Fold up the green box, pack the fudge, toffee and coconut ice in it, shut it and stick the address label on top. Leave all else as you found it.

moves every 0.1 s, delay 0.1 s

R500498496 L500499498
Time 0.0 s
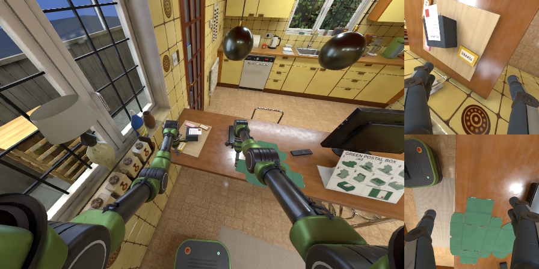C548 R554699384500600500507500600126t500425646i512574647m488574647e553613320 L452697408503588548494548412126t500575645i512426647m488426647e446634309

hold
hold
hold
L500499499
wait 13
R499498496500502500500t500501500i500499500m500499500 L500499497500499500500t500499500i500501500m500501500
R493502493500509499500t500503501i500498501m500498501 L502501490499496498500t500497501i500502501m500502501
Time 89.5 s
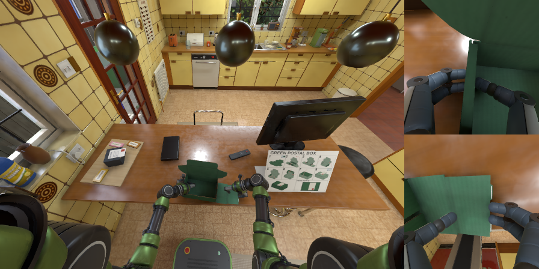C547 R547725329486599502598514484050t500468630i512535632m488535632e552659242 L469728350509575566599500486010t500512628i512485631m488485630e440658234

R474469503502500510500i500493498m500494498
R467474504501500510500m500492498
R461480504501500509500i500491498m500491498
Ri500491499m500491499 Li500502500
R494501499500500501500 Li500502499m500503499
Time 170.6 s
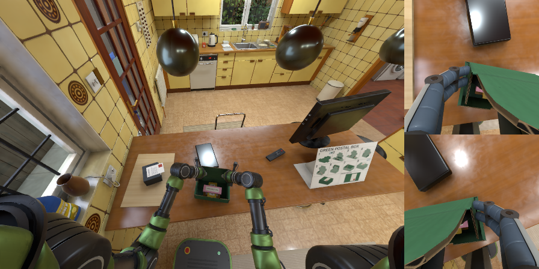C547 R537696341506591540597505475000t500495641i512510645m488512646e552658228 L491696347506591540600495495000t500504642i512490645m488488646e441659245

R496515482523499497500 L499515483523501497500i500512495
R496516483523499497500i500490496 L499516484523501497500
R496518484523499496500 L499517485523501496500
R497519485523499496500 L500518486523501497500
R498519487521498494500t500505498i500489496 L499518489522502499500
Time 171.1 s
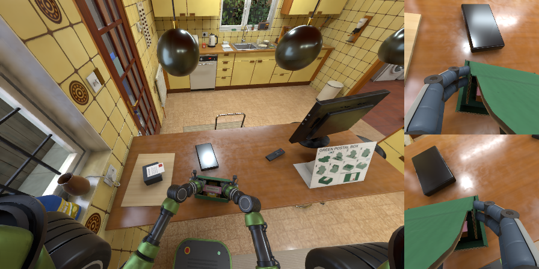C547 R536701335510573568597508478000t500496641i512511645m488512646e554653208 L491701341510574567599492493000t500504642i512489645m488488646e432656227

R499518490517496492500 L499517491520504503500
R499515493513495490500 L499515494517506506500
R499512495510494489500 L500511496514507508500
R499509497507494490500 L501508498509506507500
L502505499
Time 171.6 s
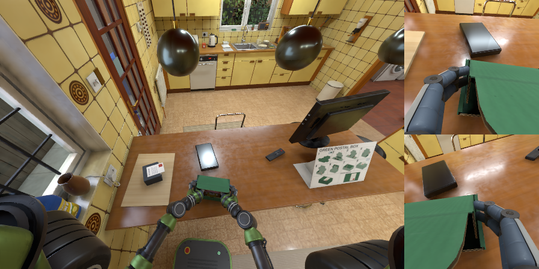C547 R536706331513554583599502483000t500495641i512510645m488512646e558650201 L490706338512554583599498487000t500504642i512489645m488489646e427654220

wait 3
Rm500492497 Lt500494497m500508497
Lt500497498i500506498m500504498
Ri500488495 Lt500501500i500500501m500499500
Lt500502500i500499500m500498500
Lt500501500i500501500m500501500
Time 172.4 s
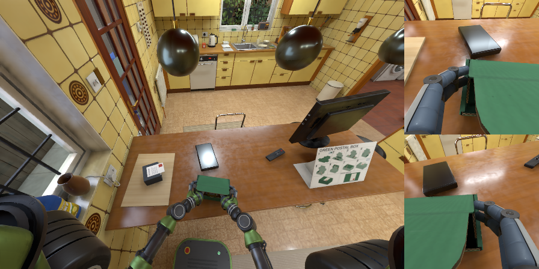C547 R536707330513550586599497486000t500495641i512511645m488511646e558650200 L490707337513551585599502484000t500505642i512488646m488488647e427654220

L500499500t500501500i500500499m500500499
Rm500493497 L497498499t500503500i500498499m500498499
L494491486t500510502i500494500m500495500
L492481468t500508502i500496500m500498500
L484476462497500500500t500513503i500491501m500493501
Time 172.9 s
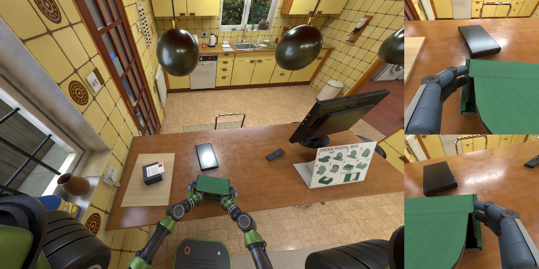C547 R535707330513550586599497486000t500495642i512510645m488511646e558650200 L489706336513551585599502484007t500509642i512485645m488484646e426653218

L472477471491500500500t500507502i500499501m500498500
L466481487485500500500t500511501i500493500m500492500
L467484500482500499500t500505501i500499501m500497500
L474484510480502498500t500510500i500492500m500491500
L481484518479503498500t500504500i500497500m500497500
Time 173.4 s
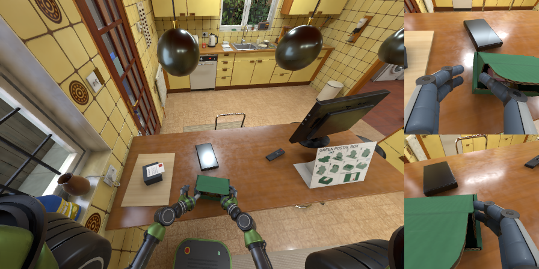C547 R536707330513550586599497486000t500495642i512510645m488511646e558650200 L479698327514562578599500483029t500523645i512477646m488477647e428648206

L487484525478505497500t500508500i500492500m500492500
L492485529478507497500t500504500i500497500m500498500
L500488530481509497500t500509500i500492500m500492500
L510492528484511496500t500503500i500497500m500497500
L521497526488513496500t500507500i500492500m500491500
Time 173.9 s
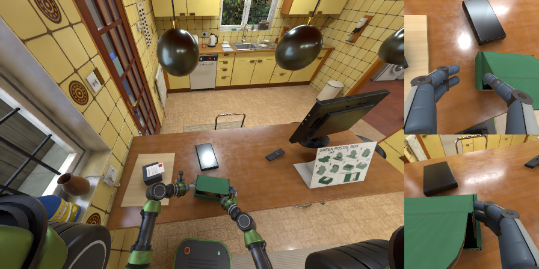C547 R535707330513550586599497486000t500495642i512510645m488510646e558650200 L474693335522580556597490477044t500532645i512470647m488470647e440656222

L532501526491516495500t500503500i500496500m500496500
L540504526493518494500t500508500i500491500m500491500
L545506525494518492500t500504500i500496500m500497500
L549509521495517490500t500508500i500492500m500492500
L551512516497516489500t500502500i500498500m500498500
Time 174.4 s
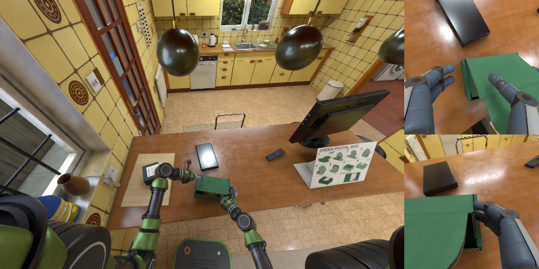C547 R535707330513550586599497486000t500495642i512510645m488510646e558650200 L487693345538585538589479459062t500540645i512461647m488461647e441659246

L553515511499514487500t500508500i500492500m500491500
L555516507501513486500t500501500i500499500m500499500
L556517506501512485500t500508500i500491500m500492500
L557518505501512485500
L546520502498511490500i500494500
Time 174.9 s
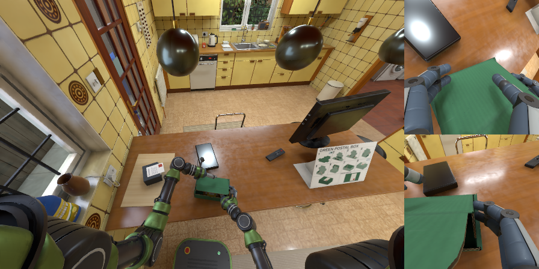C547 R535707330513550586599497486000t500495642i512510645m488510646e558650200 L510699350558577526574464443074t500546646i512455647m488455647e445658261

Rt500507497i500489496m500494498 L528524499494510498500
Rt500503499i500495498m500497499 L512521495492508503500
Rt500499500i500501500m500501500 L502515492
R500501499t500498500i500502500m500502500 L499507492497503502500
R502499497t500497500i500503500m500503500
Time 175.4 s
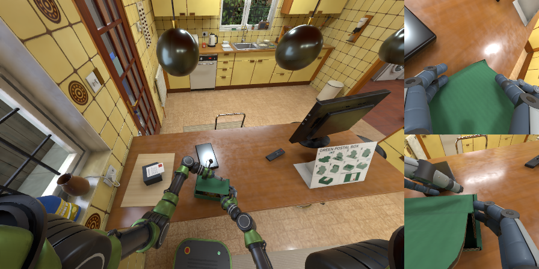C547 R535707330513550585599497486000t500494642i512510645m488511646e558650199 L522707349565575513564456437085t500552646i512449647m488450647e449655272

R501491484t500496500i500503500m500504500 Lm500499500
R498480465t500496501i500501500m500502500
R493472451498500503500t500491502i500504501m500505500
R490470446496501507500t500494502i500502501m500502500
R487471452493500510500t500492502i500505501m500504500
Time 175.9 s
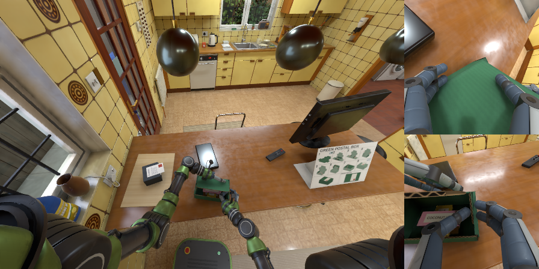C548 R535703321513551585599498487009t500488643i512514645m488515646e561645191 L522708348565575512563456436086t500552645i512449647m488449647e449656272

R486474461490500510500i500503501 Lm500500499
R484475471487498510500t500495501i500505501m500504501
R481474479483495509500i500503501m500502501
R479475484480493508500t500497500i500504500m500503500
R478475489479493507500t500499500i500502500m500501500 L499500499
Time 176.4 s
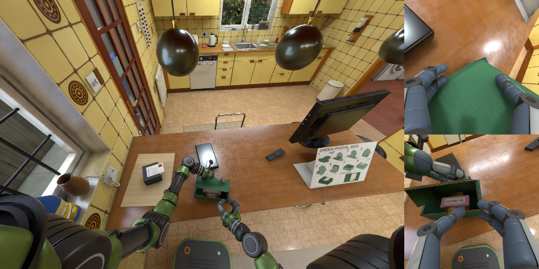C547 R529692306503564576599509488023t500479645i512519646m488520647e571637182 L521708348565575512563456436086t500552646i512449647m488449646e449656272

R479477494479493507500t500498500i500503500m500502500
R479478498480494507500i500501500
R480478502480494508500t500498500i500502500m500502500 Lm500500501
R480479506480495508500i500501500
R480479510480496508500t500498500i500502500m500502500
